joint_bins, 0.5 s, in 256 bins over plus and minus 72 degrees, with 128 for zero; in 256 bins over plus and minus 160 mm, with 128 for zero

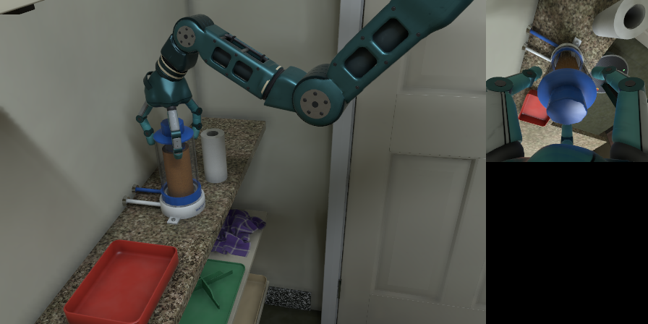R joints -3 33 84 7 -78 171, 614 41 170, 0 0 -100, -97 -23 0, 89, tips 0 -53 152, 46 26 152, -45 26 152. Torso joints 803. Base. Camera 60 717 608, 43 -75 -50, -88 -47 -5

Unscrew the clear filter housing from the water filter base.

130 129 126 140 126 111 136 128 132 128 125 125 128 131 125 128 128 128 128 128
